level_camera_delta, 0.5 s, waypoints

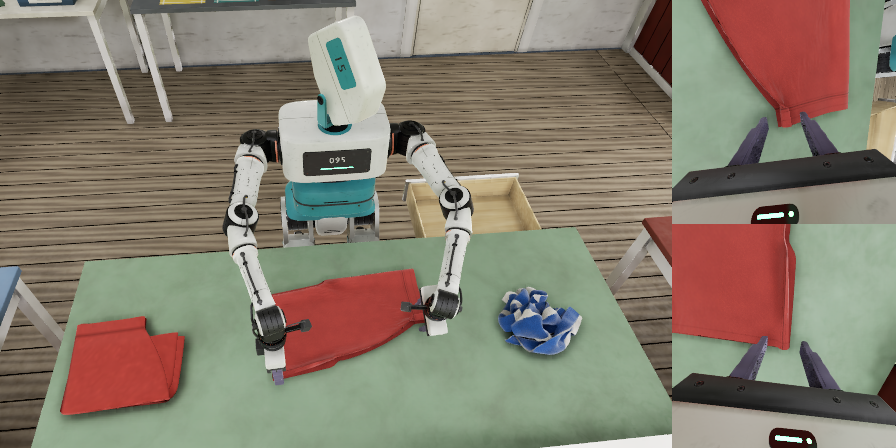R -142 1281 592, 0 100 0, 16 0 -99, 60. L 270 1280 757, -4 91 40, -13 -41 90, 60. Base. Camera 2125, 1 75 66, 100 -1 0

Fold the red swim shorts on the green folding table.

R509448531500505500500 L503450496484500499500 B500500500
